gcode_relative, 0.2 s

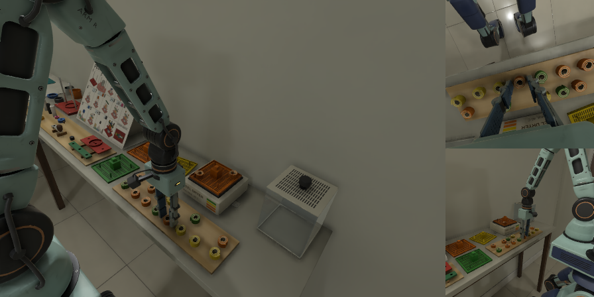R 353 21 839, 0 0 -100, 1 100 0, 38. Base. Camera 43 -376 1401, 69 49 -54, 62 -78 8

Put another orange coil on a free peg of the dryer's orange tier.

G91 G1 X0.2 Y-0.1 Z-0.3 A0.0 B0.0 C0.0 S27.3
